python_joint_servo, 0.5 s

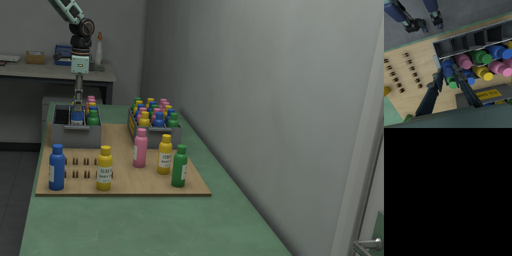R joints 9 24 36 115 -19 47 37, 427 154 173, -1 0 -100, -1 100 0, 28. Torso joints 406. Base. Camera 425 -1547 609, 24 93 -28, 97 -22 11
arm.servo_j([0.160, 0.420, 0.628, 2.005, -0.325, 0.822, 0.641])
arm.gripper.move(0.028)
torso.move(0.406)
base.move(0.000, 0.000, 0.000)

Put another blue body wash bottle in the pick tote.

arm.servo_j([0.134, 0.461, 0.599, 2.021, -0.360, 0.767, 0.669])
arm.gripper.move(0.001)
